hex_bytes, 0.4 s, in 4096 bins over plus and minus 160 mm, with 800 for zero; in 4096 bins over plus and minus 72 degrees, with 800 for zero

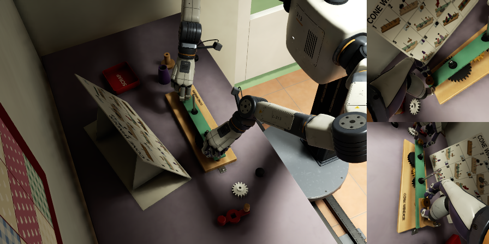R -62 1172 1028, -12 99 7, -15 5 -99, 35, tips 15 22 125, 23 72 125, 6 72 125, -10 40 66, -22 39 59. L 44 1181 774, 0 100 -1, 96 0 28, 35, tips 15 -22 124, 23 -72 126, 7 -72 125, -10 -41 66, -21 -39 59. Base. Camera 1252, -5 80 60, 100 6 0

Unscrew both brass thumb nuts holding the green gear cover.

7FD80980385D821AEFA2080080080080080080080080080080080080080080080080380C8087F6805B07A34800800800800800800800800800800800800800800800800800800
